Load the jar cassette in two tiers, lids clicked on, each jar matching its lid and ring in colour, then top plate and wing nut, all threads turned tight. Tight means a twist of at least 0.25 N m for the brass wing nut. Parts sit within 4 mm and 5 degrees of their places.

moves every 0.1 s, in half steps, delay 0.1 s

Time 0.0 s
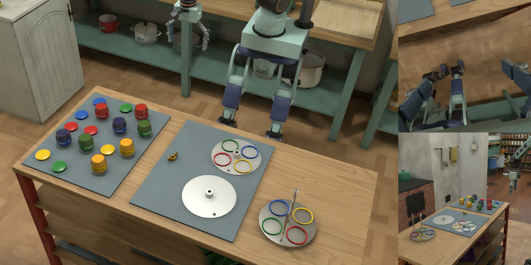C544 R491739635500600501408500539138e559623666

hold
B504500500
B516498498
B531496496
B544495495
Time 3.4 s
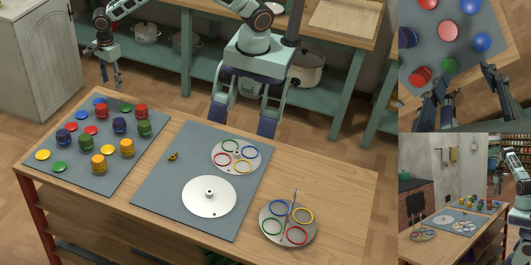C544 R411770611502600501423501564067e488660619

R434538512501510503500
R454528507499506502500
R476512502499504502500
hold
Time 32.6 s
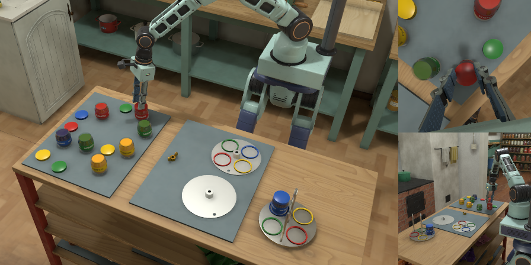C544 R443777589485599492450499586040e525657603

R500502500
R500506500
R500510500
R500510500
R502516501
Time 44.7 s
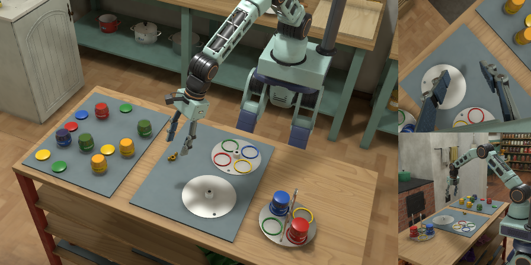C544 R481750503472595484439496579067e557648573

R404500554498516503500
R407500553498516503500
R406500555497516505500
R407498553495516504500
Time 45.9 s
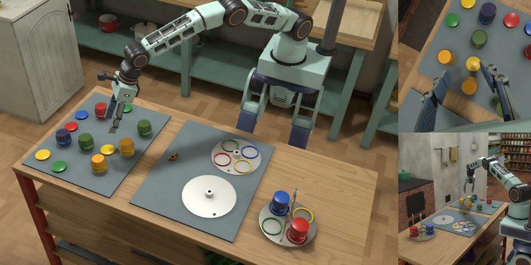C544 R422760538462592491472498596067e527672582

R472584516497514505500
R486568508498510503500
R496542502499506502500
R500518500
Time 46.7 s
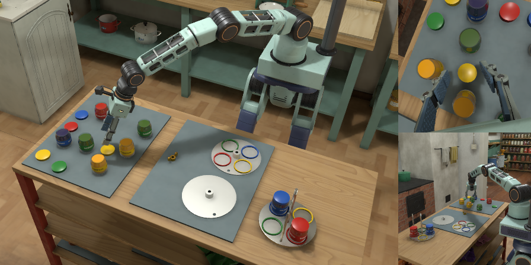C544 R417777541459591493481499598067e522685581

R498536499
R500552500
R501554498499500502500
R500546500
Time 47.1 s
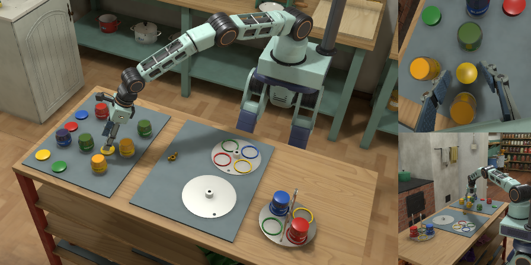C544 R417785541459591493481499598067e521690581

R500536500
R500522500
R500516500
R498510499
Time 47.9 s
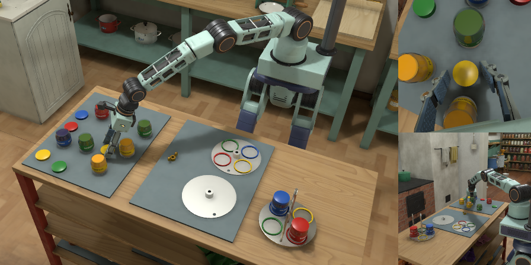C544 R417793541458591493481499598067e520696580

hold
hold
hold
hold
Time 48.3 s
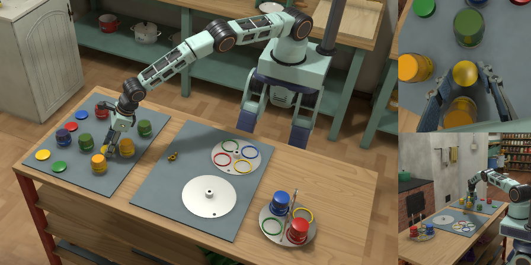C544 R417793541458591493481499598053e520696580

hold
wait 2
R500482500500498500500
R500460500500496500500
R502434501500486500500
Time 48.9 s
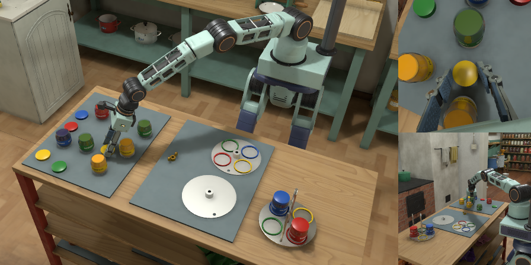C544 R417792541458591493481499598053e520695580

R507422500501478498500
R523420497501474498500
R540432496500476500500
R546458498500480500500
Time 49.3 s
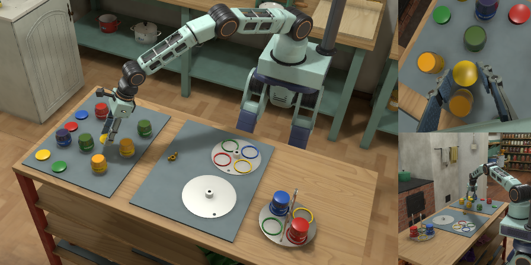C544 R419777541460591487467499594053e521681584

R542482497501486498500
R524498496499492497500
R508500498
hold
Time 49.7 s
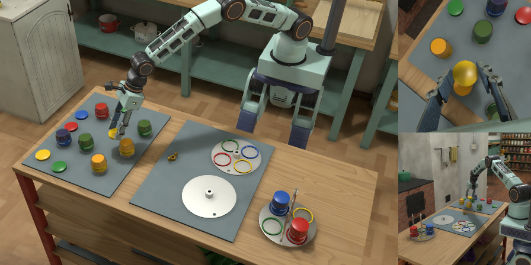C544 R427771540462591482457499590053e525669587

hold
R518500497
R534502495
R541512494
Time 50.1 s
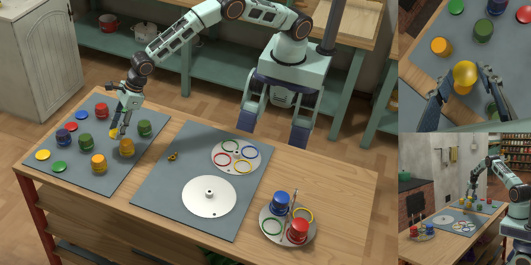C544 R428771540462591482457500590053e526668587

R535526496
R522532499
R507528500
R500524500
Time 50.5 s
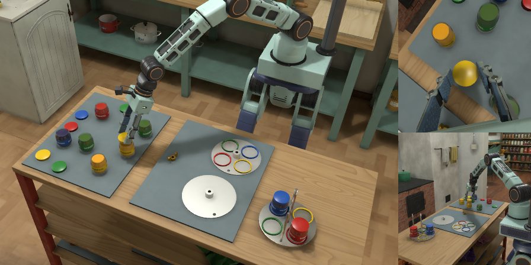C544 R436776539462591482457500590053e528665585

R500518500
R500512500
R500508500502500501510
R500504500500500500509
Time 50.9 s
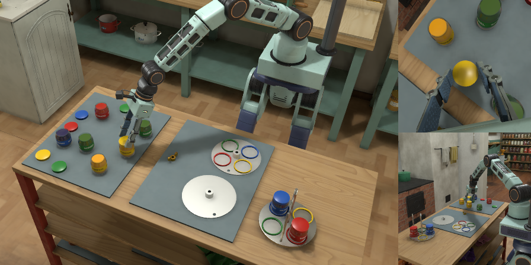C544 R436780539462591482457500590053e527667585

R500502500500500500500
hold
R500496500
R498486499
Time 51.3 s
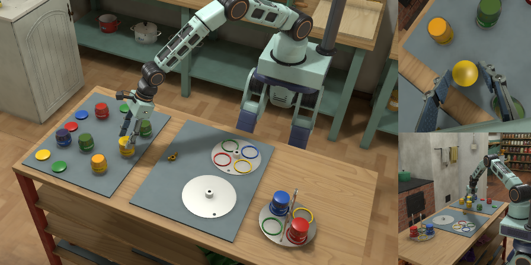C544 R436780539462591482457499590062e527668584

R497476498
R495480497
R494494499
hold
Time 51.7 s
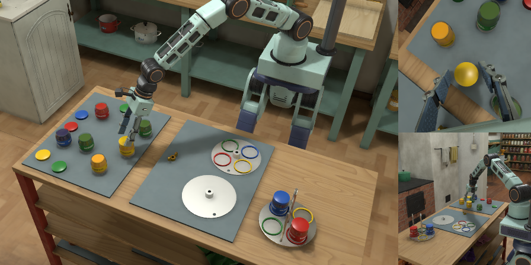C544 R435776539462591482457499590062e528666585

hold
hold
R501500498500500500478
hold
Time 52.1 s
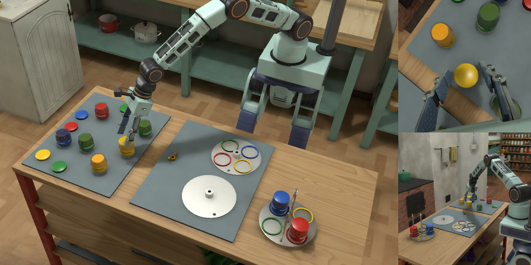C544 R434777539462591482457499590062e528667585

hold
hold
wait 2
R500502500
R500506500
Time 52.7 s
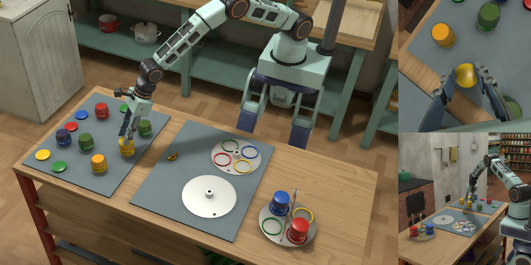C544 R435776538462591482457499590040e528667585

R500510500
R500510500
R503518502
R505532503
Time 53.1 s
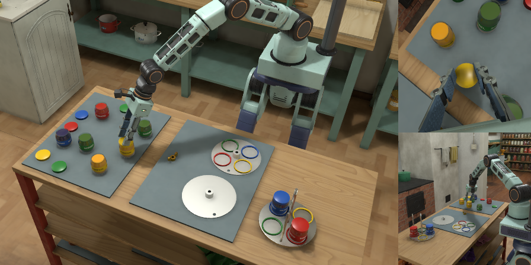C544 R434777538462591482457499590040e528667584

R507540504
hold
hold
R503516502
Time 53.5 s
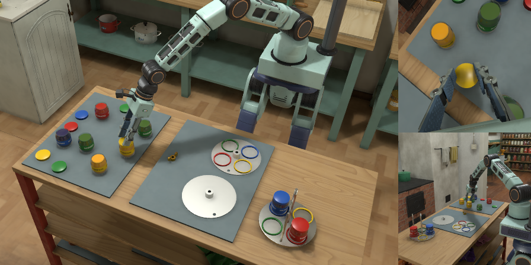C544 R435778538460590481457499590041e528667584

R502498501503500495524
R500494500
hold
R500498500
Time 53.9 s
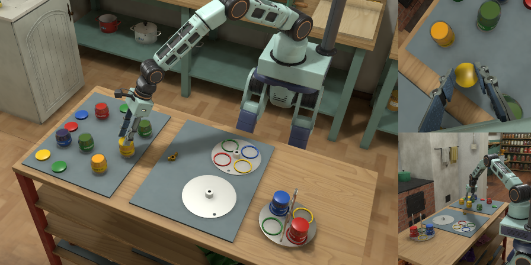C544 R435777538462591483457499590047e528667584

hold
hold
R500500500
R503512502
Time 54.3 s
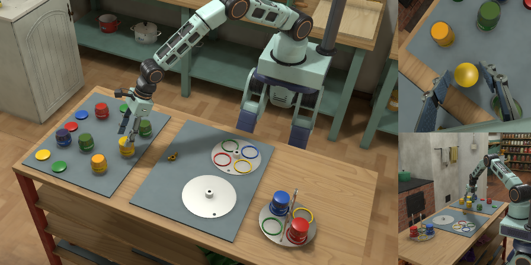C544 R435777539462591483457499590065e528667585

R505522503
R503518502
R502508501
hold
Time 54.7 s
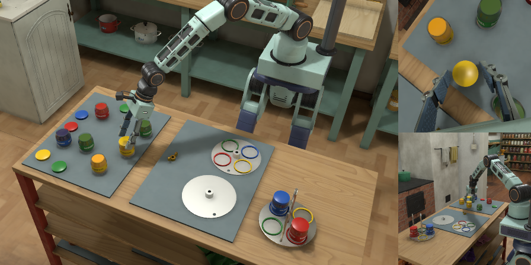C544 R435780539462591483457499590065e527668584

hold
R500500500500500500475
hold
hold
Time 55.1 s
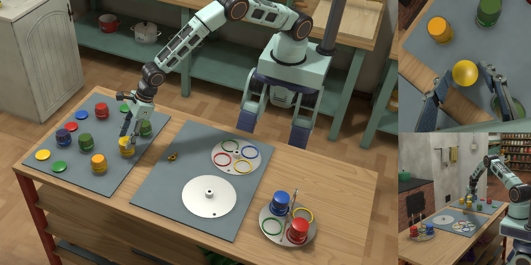C544 R436781539462591483457499590058e527668584

hold
hold
hold
R500496500
R500476500
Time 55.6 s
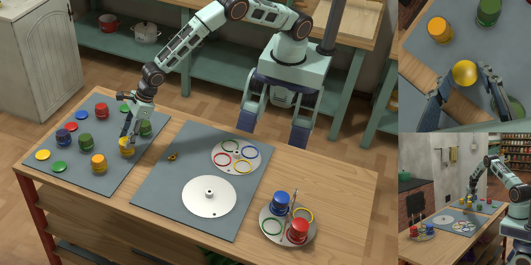C544 R436781539462591483457499590053e527668584

R504452498
R524428491
R548420482
R572428474
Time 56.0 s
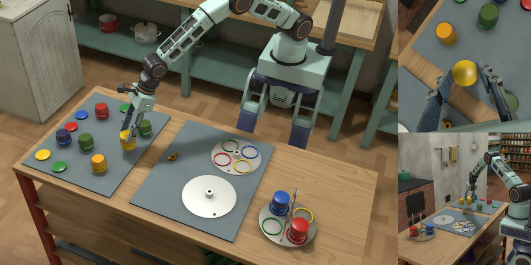C544 R439770538462591482457499590053e531662585

R590450468
R599470464
R606482461
R604492463
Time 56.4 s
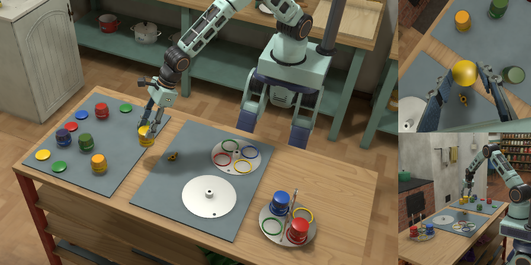C544 R459760531461590482457499590053e546648583

R602496464
R604498463
R607500462
R607500462
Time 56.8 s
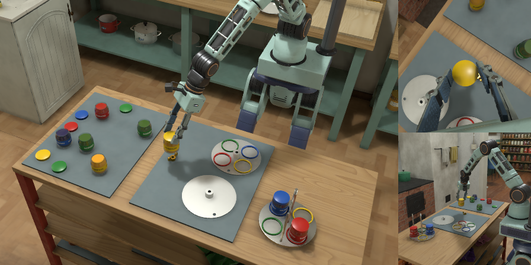C544 R482759522461591482457499590053e561642578

R604498463
R603498465
R604500463
R604500463
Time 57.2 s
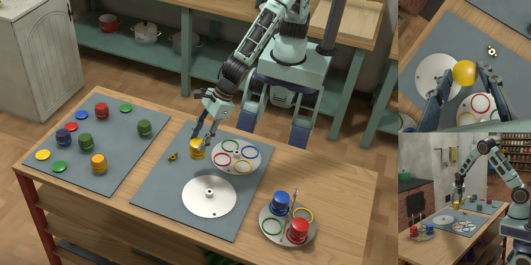C544 R504759514461591482457499590053e577638574

R604500463
R604498463
R604498463
R603500465
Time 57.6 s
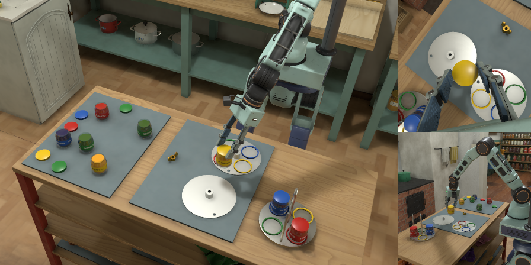C544 R527758506461591482457499590053e593638572

R604500463
R604500463
R604498463
R604498463
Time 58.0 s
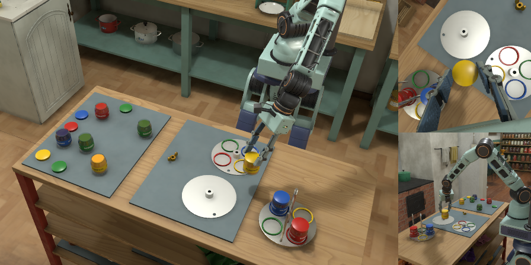C544 R550759498461591482457499590053e607640571

R604498463
R602500459
R602500452
R594500442
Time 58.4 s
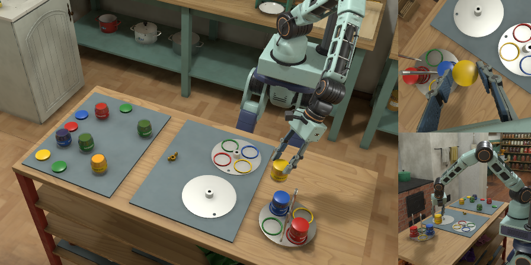C544 R572758489461590482457499590053e619644570

R583500433
R557506422
R532518417
R514546431
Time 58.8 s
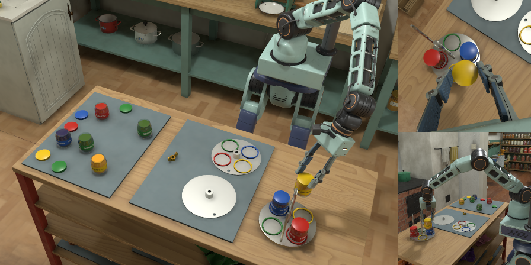C544 R588759473461590483457498590053e626653564

R505570454
R502570478
R499556490
R499536497
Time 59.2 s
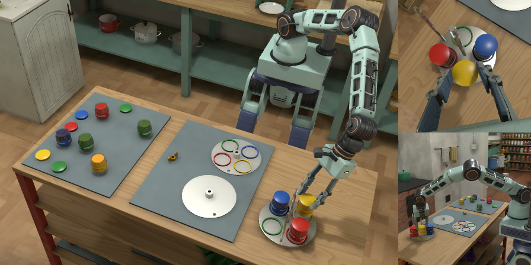C544 R589773464461590483457499590053e626667554

R500524500
R501514503
R499510502
R500504500
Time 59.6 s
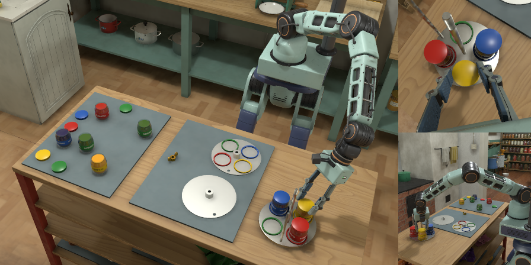C544 R589778464461590482457499590053e626670552

hold
hold
hold
R500500500
R500502500
R500504500
R500500500
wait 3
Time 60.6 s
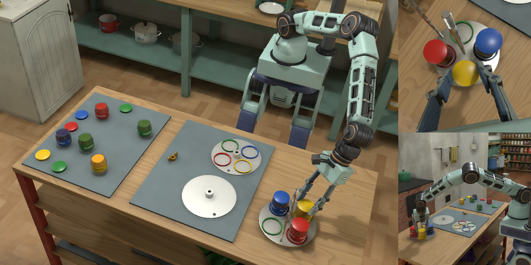C544 R589779464461590482457499590053e626671552

hold
hold
R499500502500500500514
hold
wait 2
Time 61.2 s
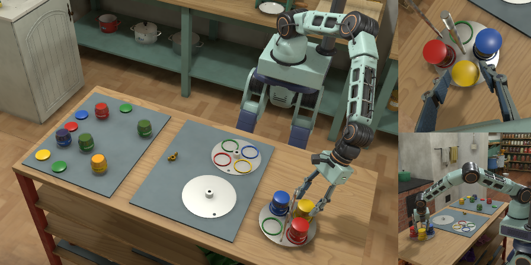C544 R589779464461590482457499590067e626671552

R500498500
R500480500
R500454500
R494426506
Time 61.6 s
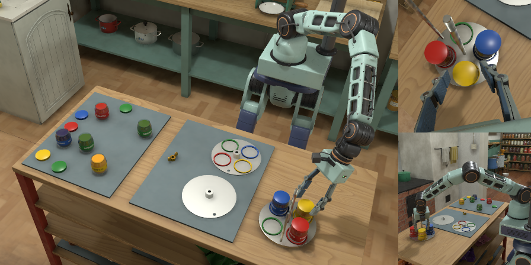C544 R589776464461590482457499590067e626670553

R486406512501500498500
R471402525502500497500
R454410537502502497500
R438428551502502497500
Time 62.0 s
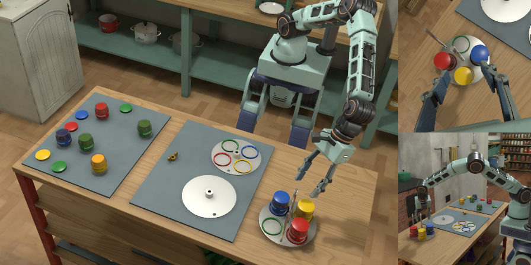C544 R585756468463591482457500590067e623658559

R428444561502500497500
R420466566502500497500
R416480568504500498500
R415492570504500498500
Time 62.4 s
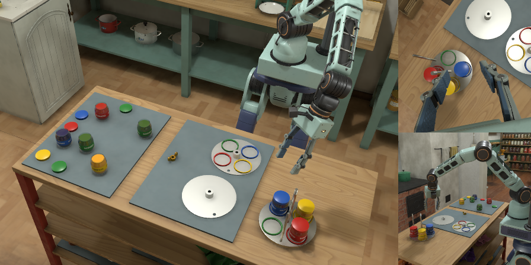C544 R569746482465592483457500590067e614643569

R415496570
R414500572502502497500
R414500572
R413500574504500498500
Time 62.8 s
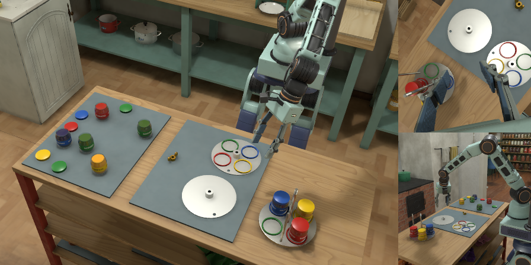C544 R550745498468593484457500590067e605635577

R416500573
R415500570502500497500
R415500570
R414500572502500497500
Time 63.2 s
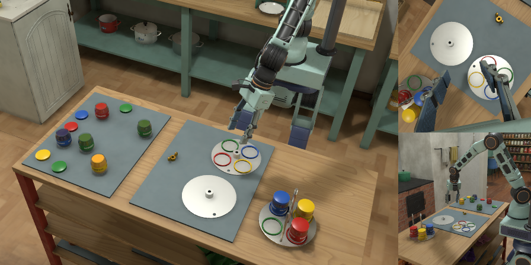C544 R532745514470594486457500590067e595630583

R416500573
R414500572501502498500
R414500572502502497500
R415500570
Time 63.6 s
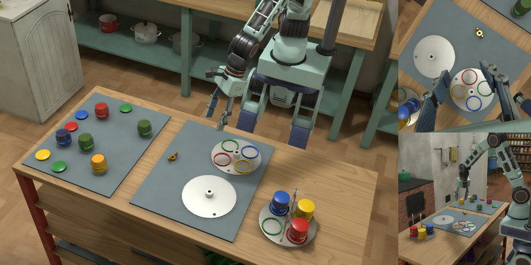C544 R513745529472595486457500590067e585628589

R415500570504500498500
R414500572
R414500572501500498500
R415500570501500498500
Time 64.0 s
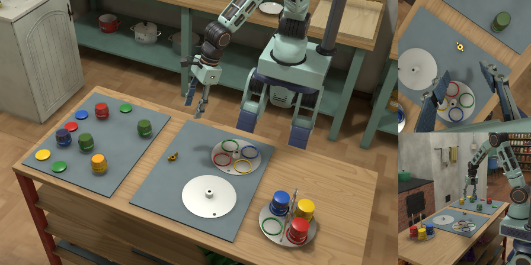C544 R494745545474596488457499590067e575628592

R414500572502500497500
R414500572502500497500
R414500572
R414500572501500498500
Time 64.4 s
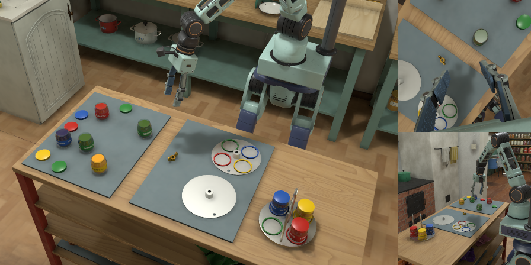C544 R476745561477597489457500590067e563631595

R414500572
R415500570501500498500
R416500573502502497500
R417506571
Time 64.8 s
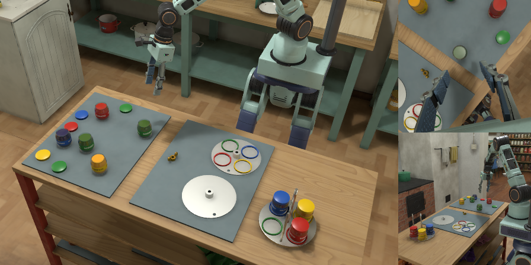C544 R457745577479597490456500590067e550636599

R415512570503500499500
R418522569503500499500
R419536568501500498500e430560516
R429558560501500498500e432566515
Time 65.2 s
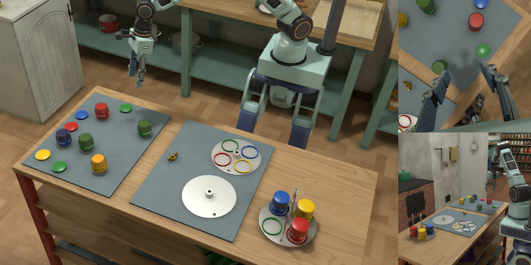C544 R439749592482598492457500590067e536646603

R441576551
R457590537501500498500
R471596525
R485586510503500499500
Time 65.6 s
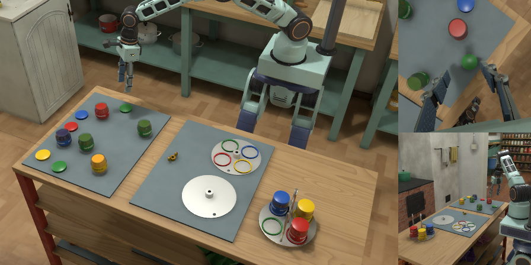C544 R428766602485598492456500590067e521661607

R495564504
R500534500
hold
hold
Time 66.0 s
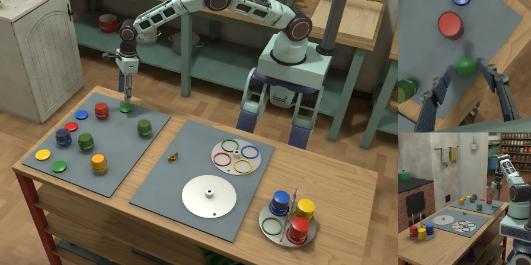C544 R426778603485599493456499590067e516670607

hold
hold
R500516500
R499534502
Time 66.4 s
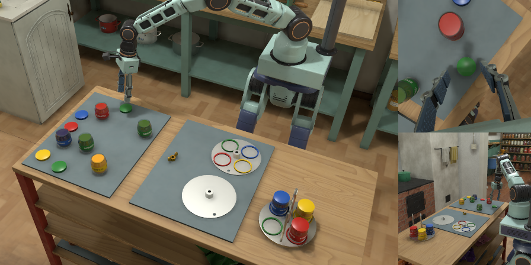C544 R426778603484599493456499590067e516669607

R497550501
R498556499
R500548500
R500534500
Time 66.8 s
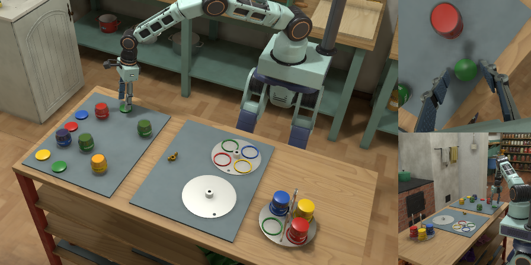C544 R426789603485599493456499590067e514675607

R500522500
R500516500500502500500
R500510500
R500508500
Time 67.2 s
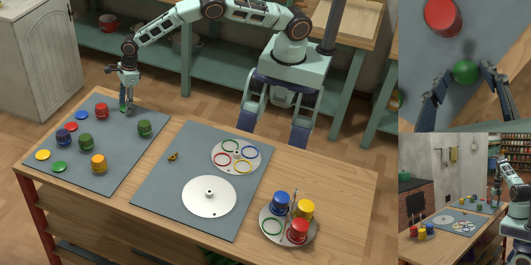C544 R426793603485599493457499590067e512678607

hold
hold
R502500501500500500473
hold
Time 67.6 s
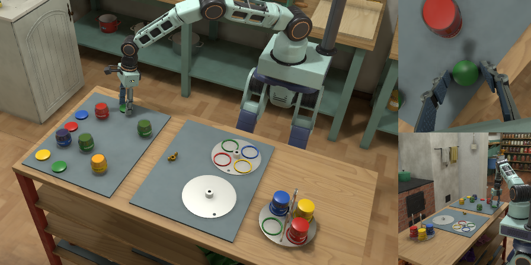C544 R426794603485599493457499590067e512679607

R500500500
hold
hold
hold
